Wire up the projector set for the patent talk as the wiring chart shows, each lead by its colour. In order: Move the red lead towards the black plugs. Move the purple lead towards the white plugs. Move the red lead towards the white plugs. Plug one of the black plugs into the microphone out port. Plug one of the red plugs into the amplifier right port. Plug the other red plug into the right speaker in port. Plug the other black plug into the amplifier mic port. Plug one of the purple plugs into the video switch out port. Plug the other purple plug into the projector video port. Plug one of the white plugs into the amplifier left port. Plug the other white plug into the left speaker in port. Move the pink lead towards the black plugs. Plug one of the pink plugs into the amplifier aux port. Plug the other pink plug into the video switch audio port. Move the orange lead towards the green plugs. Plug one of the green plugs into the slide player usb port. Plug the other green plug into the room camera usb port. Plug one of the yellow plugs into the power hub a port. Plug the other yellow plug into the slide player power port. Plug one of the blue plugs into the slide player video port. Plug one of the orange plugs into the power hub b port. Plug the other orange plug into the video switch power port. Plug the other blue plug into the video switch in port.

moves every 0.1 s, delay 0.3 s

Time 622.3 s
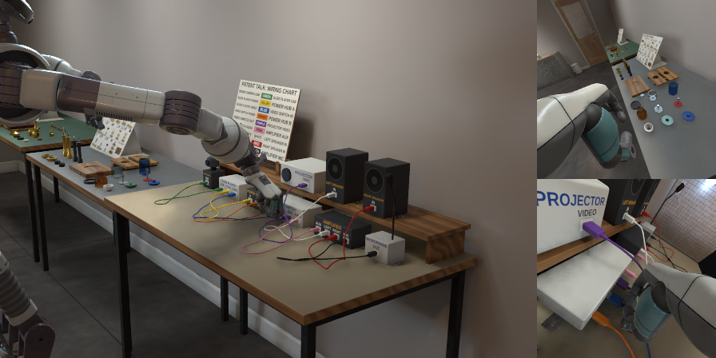C515 R502684819502599510568507427000t525549633i528565635m509556578e435578742 L319630958521597515558500419011t524464633i526420635m508446593e213552931

hold
R502500503499500499500
R501499503497500498500
R501499504495500497500
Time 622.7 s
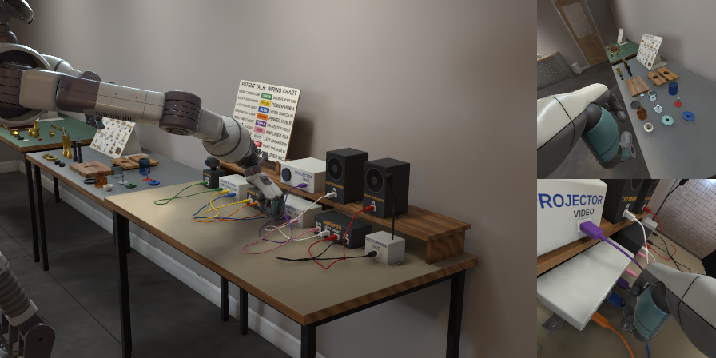C515 R503684819499599514568511427000t525549633i528565635m509556578e435578740 L319630958521597515558500419011t524464633i526420635m508446593e213552931

R503500503495500496500
R503500503495500496500
hold
R502499502500500500500
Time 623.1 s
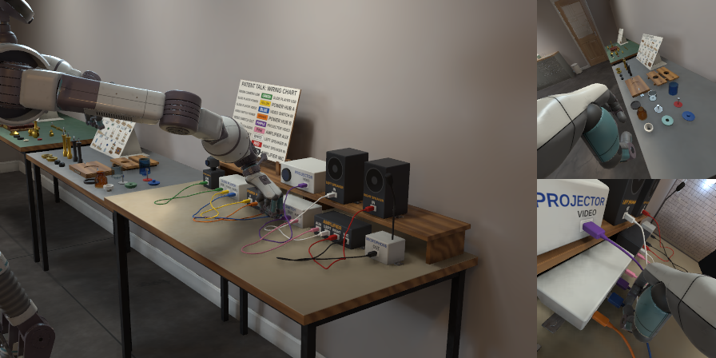C515 R502684819503600509568505427000t525549633i528565635m509556578e435578743 L319630958521597515558500419011t524464633i526420635m508446593e213552931

R503499501502500502500
R504500502503500503500
R503500502503500502500
hold
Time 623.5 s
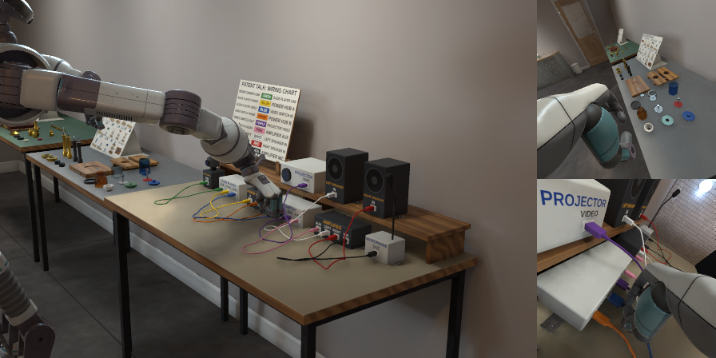C515 R503684819504600508568503427000t525549633i528565635m509556578e435578743 L319630958521597515558500419011t524464633i526420635m508446593e213552931

hold
hold
R503500503501500501500
R505500503504500503500
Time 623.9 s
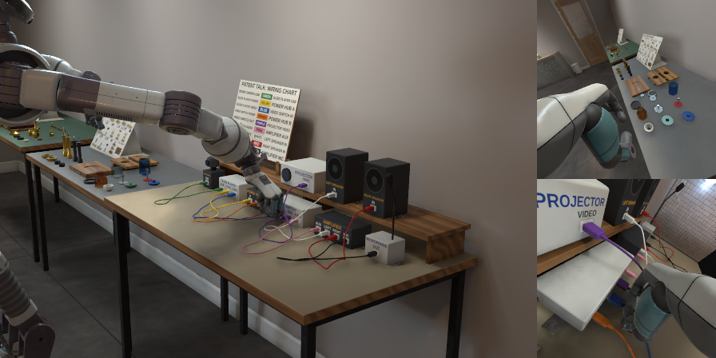C515 R503684819502599510568506427000t525549633i528565635m509556578e435578742 L319630958521597515558500419011t524464633i526420635m508446593e213552931

R506500503505500503500
R507500504
R506500506500500500500
R506499507495500497500
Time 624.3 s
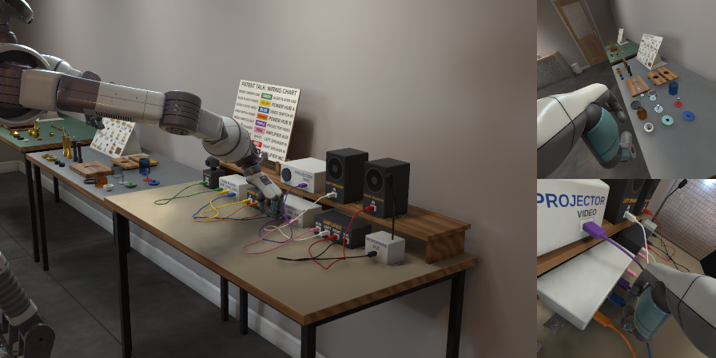C515 R503684819499599514568511427000t524549633i528565635m509556578e435578741 L319630958521597515558500419011t524464633i526420635m508446593e213552931

R507499508493500495500
R507499509493500495500
R506500507
R507500507
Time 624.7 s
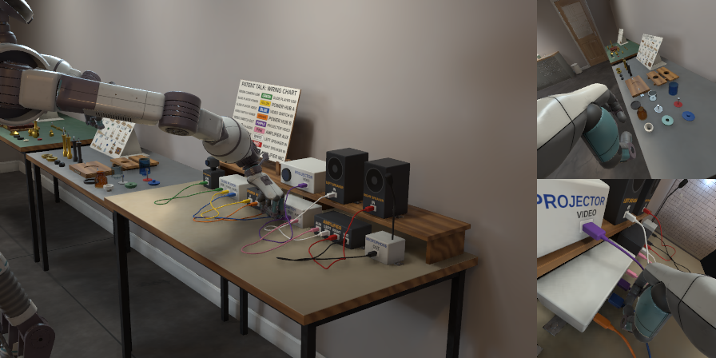C515 R504684820502599510568506427000t524549633i528565635m509556578e435579744 L319630957521597515558500419011t524464633i526420635m508446593e213552931

R508500508503500502500
R509500508505500503500
R510500508504499503500
hold
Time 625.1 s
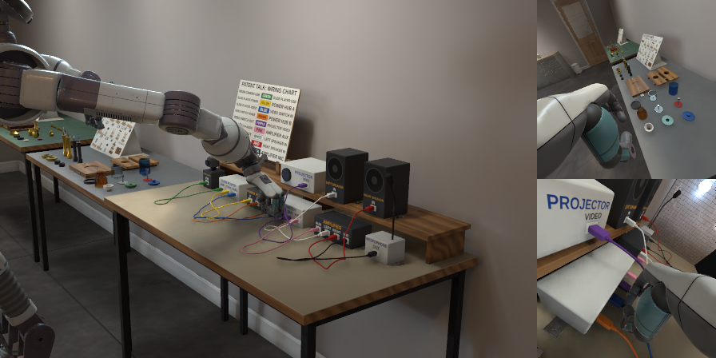C515 R504684820504600507568503426000t523549633i528565635m509556578e434579746 L319630957521597515558500419011t524464633i526420635m508446593e213552931

R502502502500500500500
hold
R502502503
R502501504
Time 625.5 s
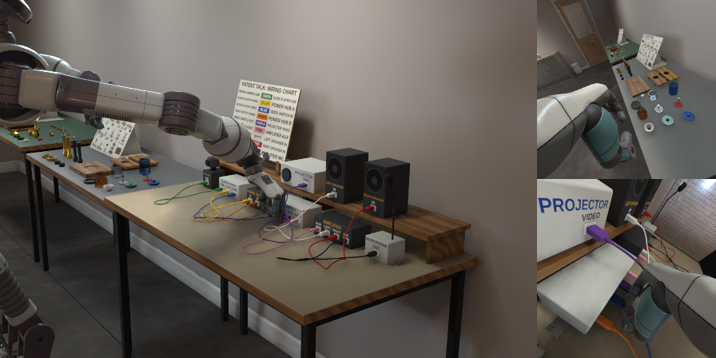C515 R504684820502599511567507426000t523549633i528565635m509556578e435579744 L319630957521597515558500419011t524464633i526420635m508446593e213552931

hold
hold
R501501501500500500500
hold
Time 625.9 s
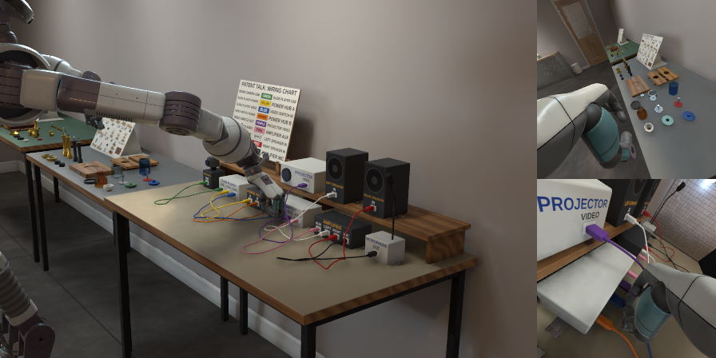C515 R504684820502599511567507426000t523549633i528565635m509556578e435579744 L319630958521597515558500419011t524464633i526420635m508446593e213552931

hold
R501501501
R500500500500500500500
hold
Rt506527482i506474481
hold
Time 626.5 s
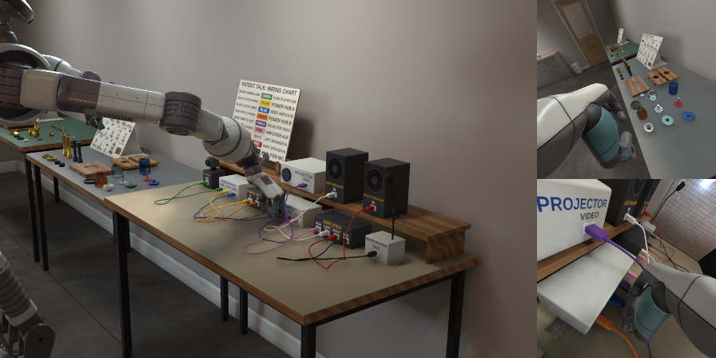C515 R504685820502599511567507426000t523549633i528565635m509556578e435579744 L319630958521597515558500419011t524464633i526420635m508446593e213552931

hold
R501500501t505524484i505479483m500500502
R501500502499499500500t503511492i502492492m500499506
R501499503t501496499i499507498m500498510
R501499502500499500500t501491501i499512500m500499507
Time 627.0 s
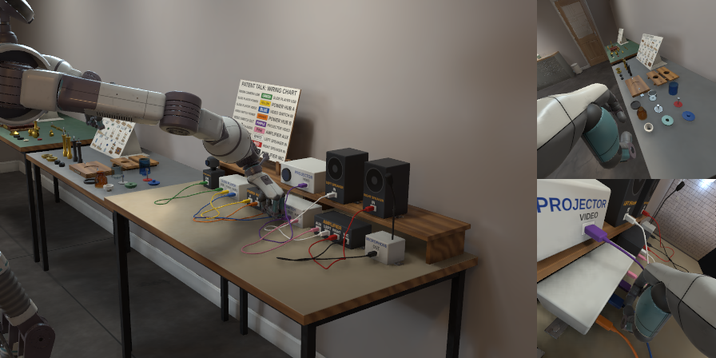C515 R504684820502599511567507426000t523548634i528565636m509556579e435579744 L320630958521597515558500419011t524464633i526420635m508446593e213552931

Rt501490501i498513501
Ri498512502m500500503
Rt500498500i499510502m500500503
Ri499506501m500500505
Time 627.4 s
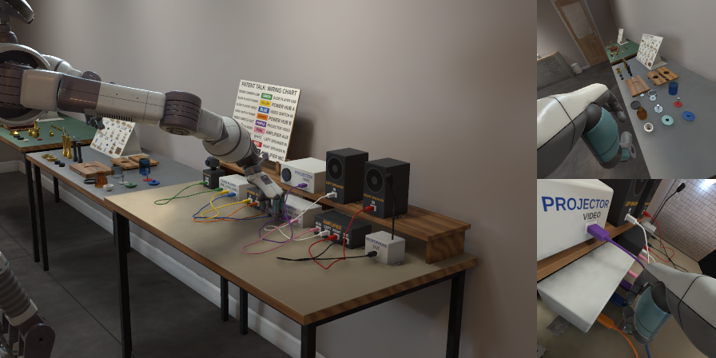C515 R504684821502599510567506426001t524542634i527572634m509554588e435579744 L319630958521597515558500419011t524464633i526420635m508446593e213552931

hold
hold
hold
Ri499503502
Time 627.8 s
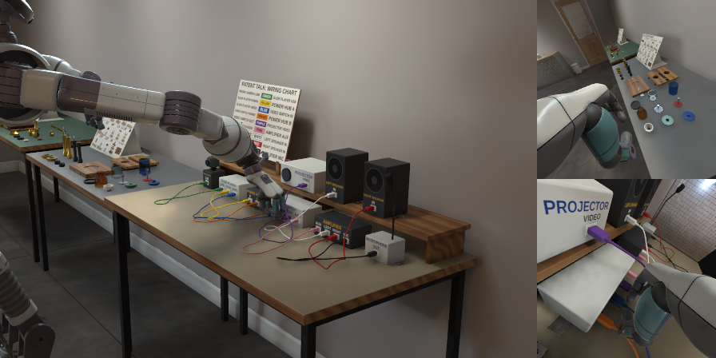C515 R504684821502599510567506426007t524539634i526579635m509554593e435578744 L319630958521597515558500419011t524464633i526420635m508446593e213552931

Ri500502502
R501501499
R501499498i500501502
R500494498
R495486496i500500501
R487476493i500498499
R476468489
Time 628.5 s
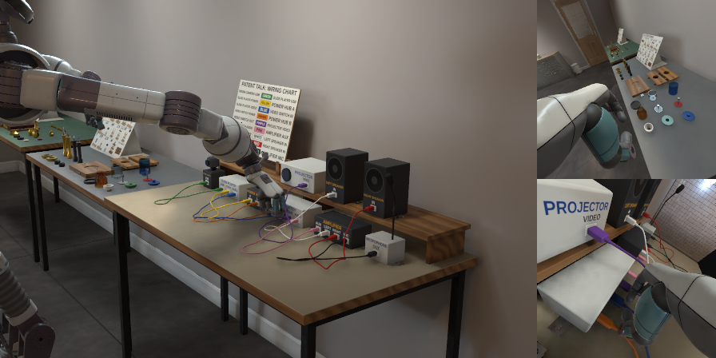C515 R504683820502599510567506426007t524539634i526579636m509554593e435578743 L320630958521597515558500419011t524464633i526420635m508446593e213552931

R466465485i500498499
R461463483
R460462481i500499499
R461460481
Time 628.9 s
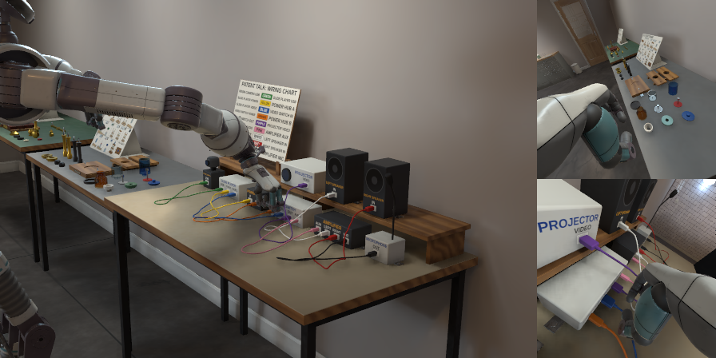C515 R498674817503599511568506427006t524539634i526578636m509554593e437570733 L320630958521597515558500419011t524464633i526420635m508446593e213552931

R462460481
R462460481
R463460481e496478471
R466463482
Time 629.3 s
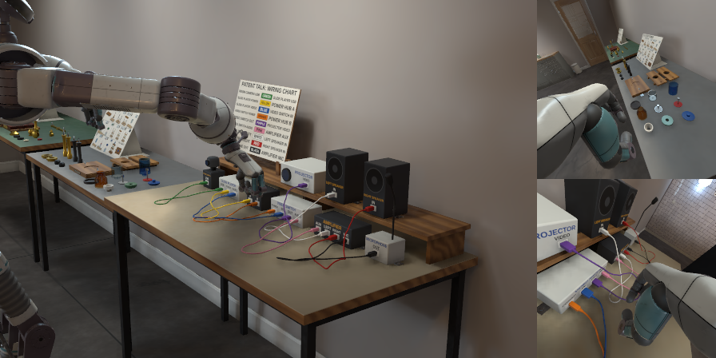C515 R482658810503599511568506427006t524540634i526577635m509554593e436562718 L320630958521597515558500419011t524464633i526420635m508446593e213552931

R471467485
R477477488
R485484492
R492492496
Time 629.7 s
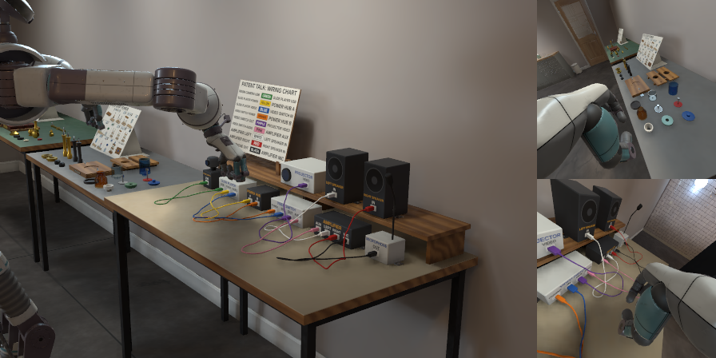C515 R468643803503599511568506427006t524540634i526577635m509554593e435555707 L320630958521597515558500419011t524464633i526420635m508446593e213552931

hold
hold
Ri500501500 Li500499500
Rt500496499i500504500 Lt500504500i499496500
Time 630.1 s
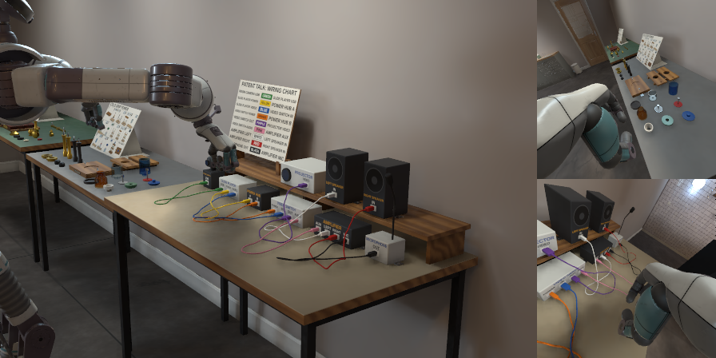C515 R462637800502599511568506427006t524540634i526577635m509554593e434553704 L320630958521597515558500419011t524464633i526420635m508446593e213552931

Rt500492500i499507500 Lt500507500i499492500
Rt500489500i499510500 Lt500511502i499490500
Rt500489501i498511500 Lt499511504i498489504
Rt499489504i498511504 Lt497511510i497489510
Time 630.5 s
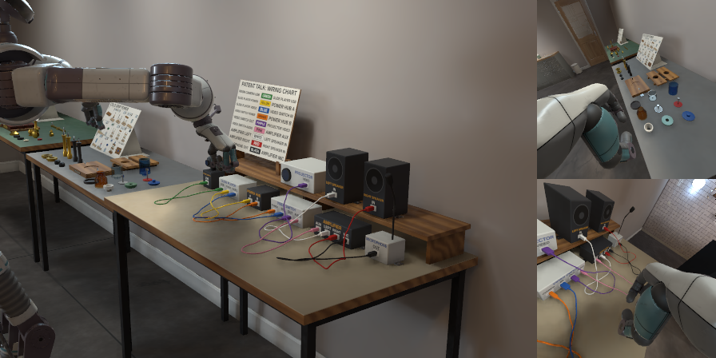C515 R462637800502599510568506427008t524538633i526579635m509554593e434553705 L320630958521597515558500419014t524466633i526417635m508446593e213552931

Rt497489510i498510509 Lt496510514i497490514
Rt496489514i497509513 Lt498509514i498493513
Rt498491514i498506513 Lt500506509i499496508
Rt500495509
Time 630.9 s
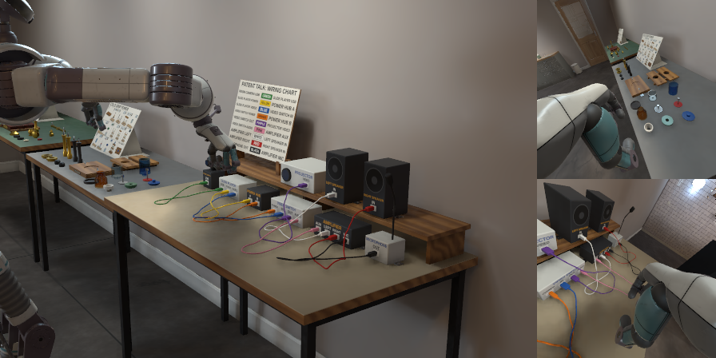C515 R462637800502599510568506427029t524524636i524593638m509554593e434553705 L320630958521597515558500419035t522480640i523403643m508446593e213552931

Ri500503504
hold
hold
Rt500499500
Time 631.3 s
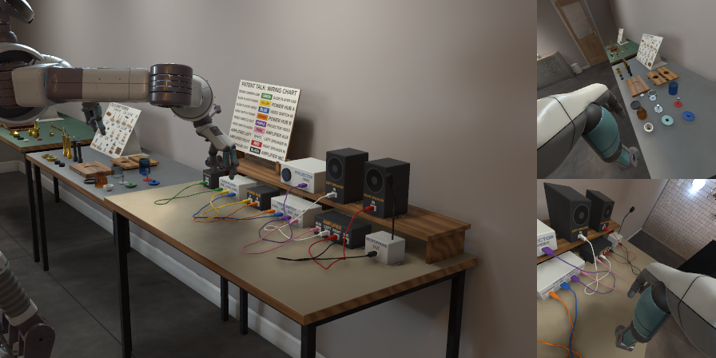C515 R462637800502599510568506427044t521513652i521601652m509554593e434553705 L320630958521597515558500419045t522487652i521397653m508446593e213552931

hold
hold
Rt500499500
hold
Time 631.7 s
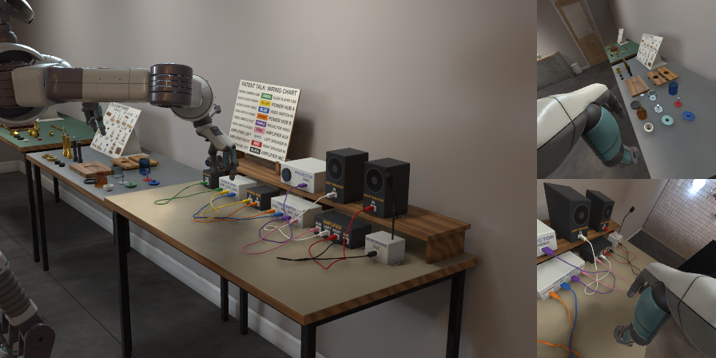C515 R462637800502599510568506427045t521514652i522603653m509554593e434553705 L320630958521597515558500419045t521487652i521397653m508446593e213552931

hold
hold
hold
hold
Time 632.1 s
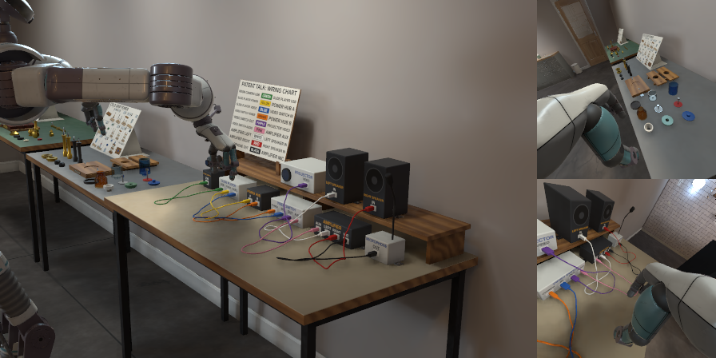C515 R462637800502599510568506427046t521513652i522603653m509554593e434553705 L320630958521597515558500419045t521487652i521397653m508446593e213552931

hold
hold
hold
hold
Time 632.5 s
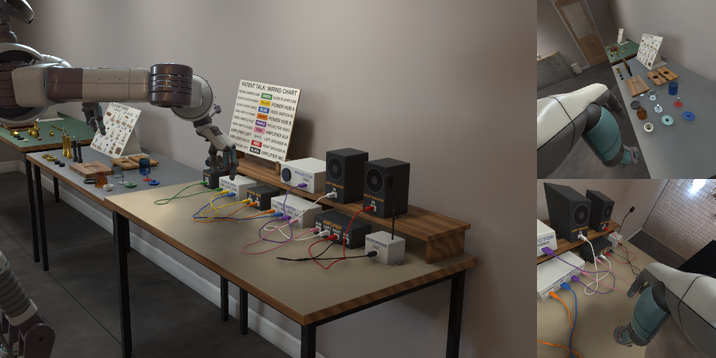C515 R462637800502599510568506427046t521513652i522603653m509554593e434553705 L320630958521597515558500419045t521487652i521397653m508446593e213552931

done
